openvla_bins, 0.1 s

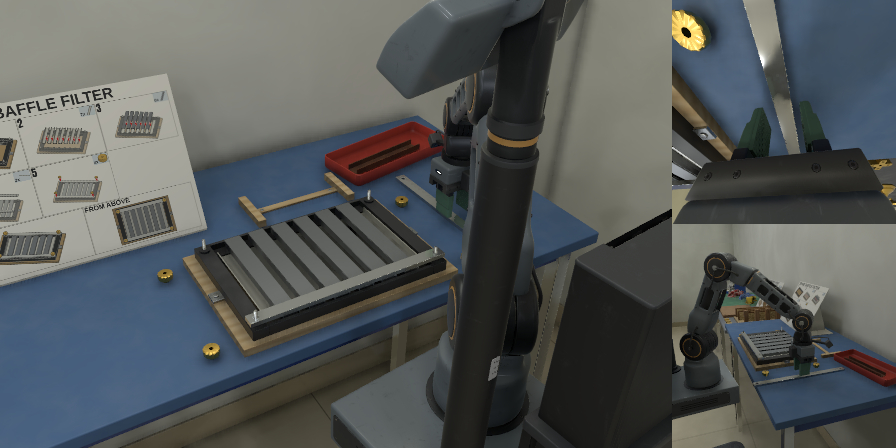R 231 -37 1400, -1 84 55, 86 -27 43, 38. Base. Camera 766, 1 -83 -56

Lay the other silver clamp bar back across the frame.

128 132 130 128 128 128 104 128 128 128
